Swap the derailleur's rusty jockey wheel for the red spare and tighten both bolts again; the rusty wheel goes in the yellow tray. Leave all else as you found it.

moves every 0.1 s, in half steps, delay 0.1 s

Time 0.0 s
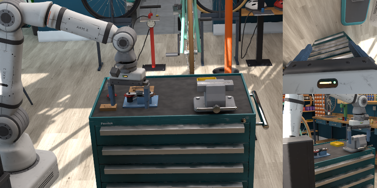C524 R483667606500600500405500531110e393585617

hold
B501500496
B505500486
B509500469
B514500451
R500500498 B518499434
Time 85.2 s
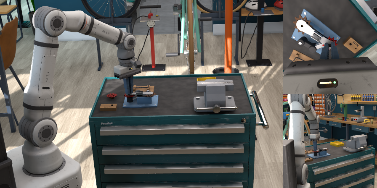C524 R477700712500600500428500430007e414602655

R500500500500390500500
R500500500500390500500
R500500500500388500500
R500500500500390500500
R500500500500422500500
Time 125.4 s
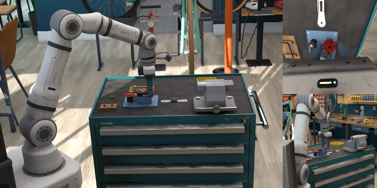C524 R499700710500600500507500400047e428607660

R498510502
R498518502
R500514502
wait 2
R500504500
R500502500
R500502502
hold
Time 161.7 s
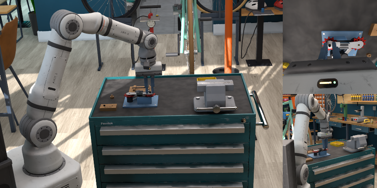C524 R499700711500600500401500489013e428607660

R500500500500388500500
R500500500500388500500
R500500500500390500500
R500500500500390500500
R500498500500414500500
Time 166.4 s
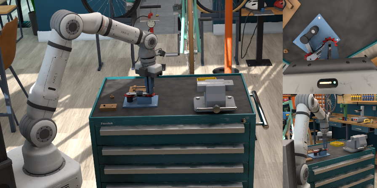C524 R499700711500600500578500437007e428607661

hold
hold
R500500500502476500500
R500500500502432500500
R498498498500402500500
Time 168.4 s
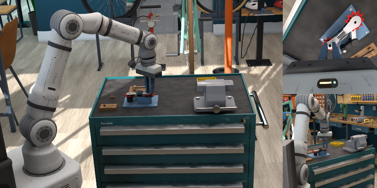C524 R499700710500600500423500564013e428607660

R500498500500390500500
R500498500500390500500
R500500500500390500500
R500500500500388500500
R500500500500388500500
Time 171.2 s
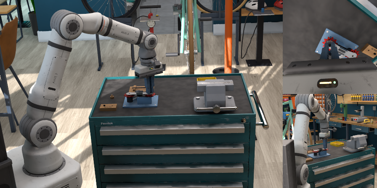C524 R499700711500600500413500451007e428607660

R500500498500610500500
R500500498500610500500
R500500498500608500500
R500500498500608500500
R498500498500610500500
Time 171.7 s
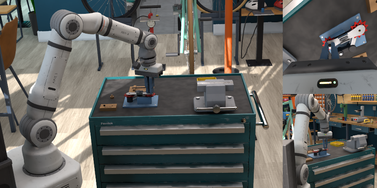C524 R499700711500600500417500556007e428607660

R498500498500610500500
R498500498500610502500
R498500500500610502500
R498500500500610500500
R498500500500610500500
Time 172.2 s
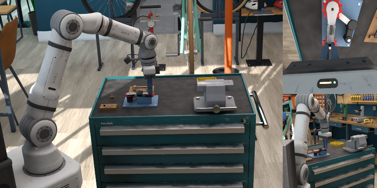C524 R499700711500600500502500600007e428607660

R498500500500608500500
R498500500500608500500
R498500500500610500500
R498500500502610500500
R498500500502586500500
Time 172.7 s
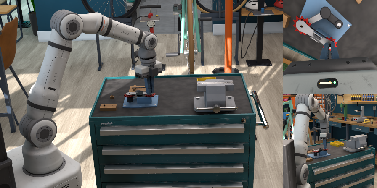C524 R499700710500600500579500561007e428607661

R498500500500544500500
hold
hold
hold
R500500500500498502510
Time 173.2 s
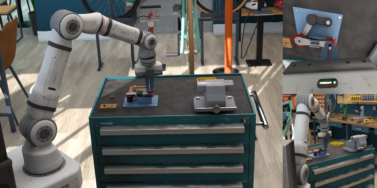C524 R499700710500600500599500515007e428607660

R500500500500498502506
R500500500500500500500
hold
R498488500500498500500
R498466500500496500500
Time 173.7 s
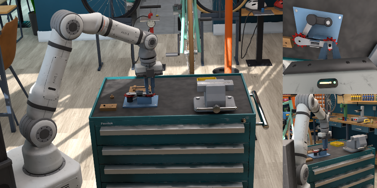C524 R499700711500600500599500515013e428607661

R488456499500476500500
R471468497500444500500
R459484497500422500500
R455494495500412500500
R453498494500408500500
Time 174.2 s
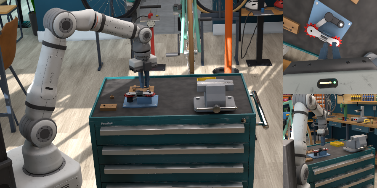C524 R494693710500600500587500549013e423605658

R453500494500406502500
R453500496500406502500
R453500496500406500500
R453500496500406500500
R453498496500406500500
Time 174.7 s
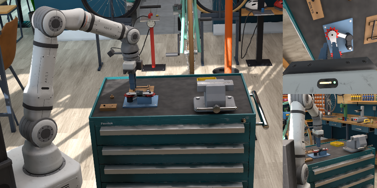C524 R480693709500600500512500599013e414601653

R453500496500406500500
R453500496498408500500
R453500496498408500500
R453500496500406502500
R453498496500406502500
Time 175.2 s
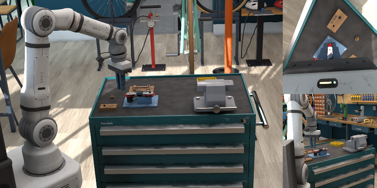C524 R468693707501600500433500575013e406599648

R453498496500406500500
R453500496500406500500
R453500496500408500500
R455508495498410500500
R457522495498414500500
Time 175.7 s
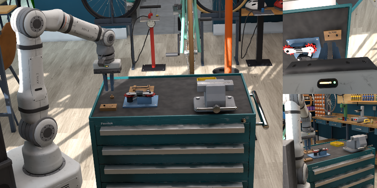C524 R457693706500600500400500507013e399598642

R468538498500432502500
R480552498500458502500
R492552499500482500500
R498542500500494500500
R500524500
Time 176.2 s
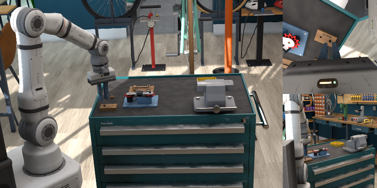C524 R449704706500600500410500457013e399598643

R500512500
hold
hold
hold
R500510498
R500518496
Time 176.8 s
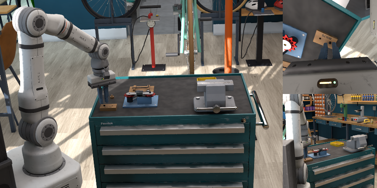C524 R449707706500600500410500457013e400598644

R500518498
R500514500
hold
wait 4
R502502500
hold
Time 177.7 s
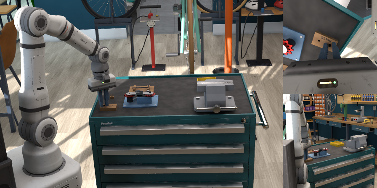C524 R449710705500600500410500457013e401598646

hold
R502502500500500500487
hold
hold
hold
hold
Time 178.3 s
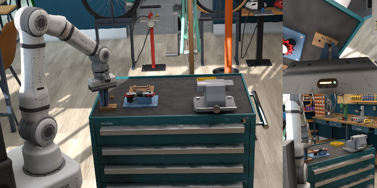C524 R449710705500600500410500457007e401598646

hold
R498480500
R500458500
R504438500500496500500
R514432502500486500500
R539440509500462500500
R564456516500438500500
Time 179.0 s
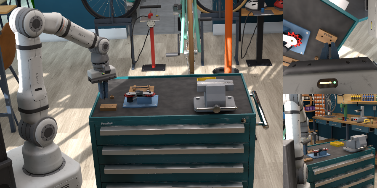C524 R451699706500600500412500453007e398598641

R583478520498422500500
R587494521500416500500
R581502520500420498500
R568506516500432498500
R543512509500456498500
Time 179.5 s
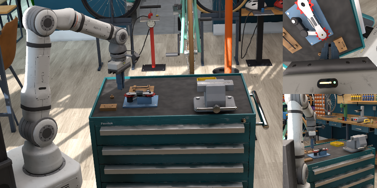C524 R470693711500600500460500408007e408600650

R519518504502480500500
R504514501
R500508500500498500500
hold
R500500500
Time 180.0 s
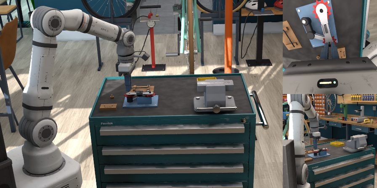C524 R476696712500600500480500402007e413601654

hold
hold
R500508500
R500516502
R500518502
R500512500
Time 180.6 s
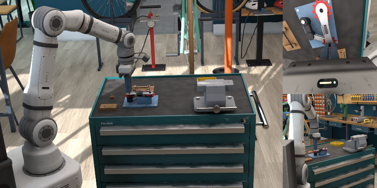C524 R476698712500600500480500402007e414602655

R500506500
R500502500
hold
hold
R500502500500544500500
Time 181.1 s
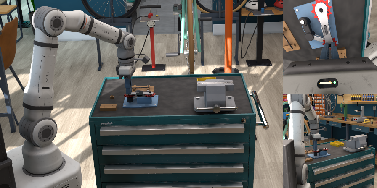C524 R476699712500600500480500402007e414602655

R500502500500586500500
R500502500500606500500
R500502500500608500500
R500502500500608500500
R500502500500608500500
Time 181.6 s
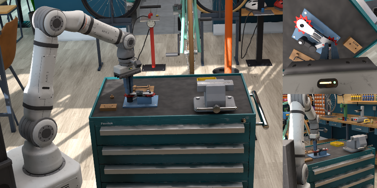C524 R476699712500600500417500445007e414602655

R500502500500608500500
R500502500500608500500
R500502500500608500500
R498502500500608500500
R498502500500608500500
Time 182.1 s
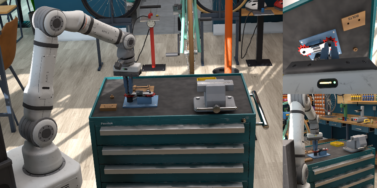C524 R477699712500600500408500538007e414602655

R498502500500606500500
R498502500500606500500
R498502500500608500500
R498502500502608500500
R498502500502608500500
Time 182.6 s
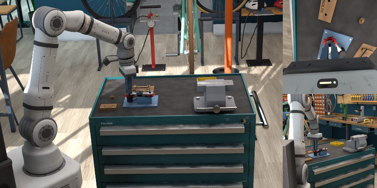C524 R477699712501600500479500598007e414602655

R498502500500608502500
R498502500500608502500
R498502500502608500500
R498502500502608500500
R498502500500608500500
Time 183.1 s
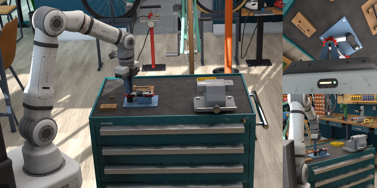C524 R477700712501600500569499572007e414602655

R498502500500608502500
R498502500500606500500
R498502500500606500500
R498502500500608500500
R498502500500602500500
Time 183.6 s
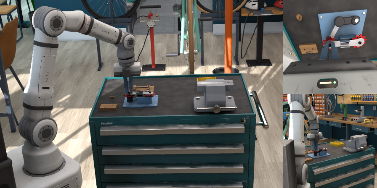C524 R476700712500600500599500484007e414602655

R500502500500564500500
R500502500500524500500
hold
hold
R500502500500500500510
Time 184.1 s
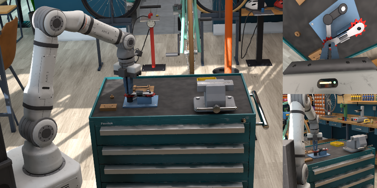C524 R476700712500600500585500448007e414602655

R500502500500500500506
hold
hold
R498500500500492500500
R500500500500456500500
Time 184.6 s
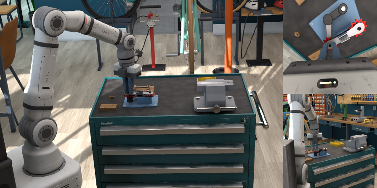C524 R476700712500600500585500448013e414602655

R500498500500416500500
R500498500500394500500
R500500500500390500500
R500500500500390500500
R500500500500390500500
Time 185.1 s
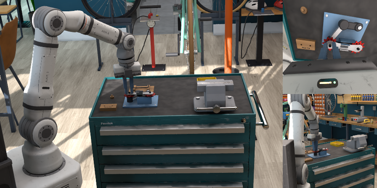C524 R476700712501600500597499526013e414602655

R500500500500390500500
R500500500498388500500
R500500500498388500500
R500500500500390502500
R500500500500390502500
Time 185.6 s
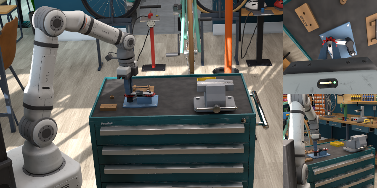C524 R476700712500600500529500596013e414602655

R500498500500390500500
R500498500500390500500
R500500500500390500500
R500500500500390500500
R500500500500390500500
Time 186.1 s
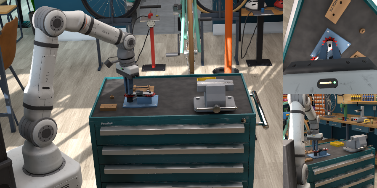C524 R477700712500600500435500576013e414602655

R500500498500390500500
R500500498500390500500
R500500500500390500500
R500500500500390498500
R500500500500390498500
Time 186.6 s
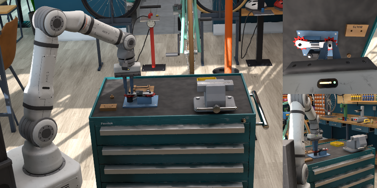C524 R477700712500600500401500486013e414602655

R500498500500388500500
R500498500500388500500
R500500500500390500500
R500500500500390500500
R500500500500398500500
